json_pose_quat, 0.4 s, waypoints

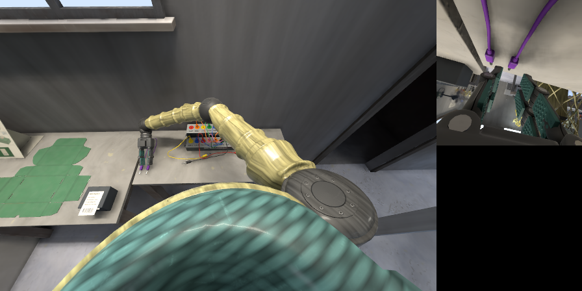R 709 122 54, -74 41 -53, -49 -87 0, 34. Base. Head -30 54. Camera 114 -38 835, 50 -29 -81, -51 -86 0
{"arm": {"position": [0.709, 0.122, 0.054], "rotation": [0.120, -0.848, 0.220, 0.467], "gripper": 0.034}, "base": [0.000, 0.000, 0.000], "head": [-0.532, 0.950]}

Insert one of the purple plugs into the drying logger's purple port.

{"arm": {"position": [0.707, 0.123, 0.029], "rotation": [0.130, -0.830, 0.217, 0.497], "gripper": 0.029}, "head": [-0.529, 0.948]}
